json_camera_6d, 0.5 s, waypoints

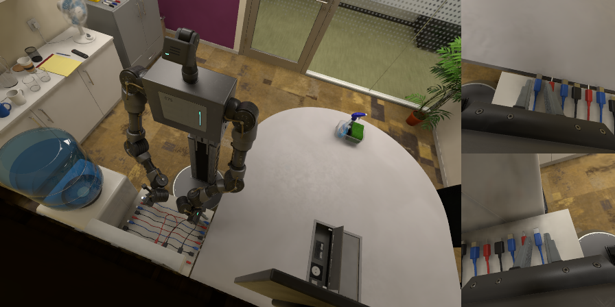R -525 275 1349, -66 20 72, 33 -79 52, 25. L -155 409 1314, 49 62 61, -34 78 -52, 25. Base. Camera 2128, 11 -52 -85
{"right": {"position": [-0.525, 0.275, 1.349], "rotation": [-0.674, -0.584, -0.452, 0.333, -0.787, 0.520], "gripper": 0.025}, "left": {"position": [-0.155, 0.409, 1.314], "rotation": [0.804, -0.050, -0.593, -0.336, 0.784, -0.521], "gripper": 0.025}, "base": [0.000, 0.000, 0.000]}

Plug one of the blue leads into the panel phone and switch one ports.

{"right": {"position": [-0.528, 0.282, 1.363], "rotation": [-0.675, -0.583, -0.452, 0.331, -0.786, 0.521], "gripper": 0.025}, "left": {"position": [-0.154, 0.417, 1.327], "rotation": [0.806, -0.054, -0.589, -0.332, 0.783, -0.526], "gripper": 0.025}, "base": [0.000, 0.000, 0.000]}
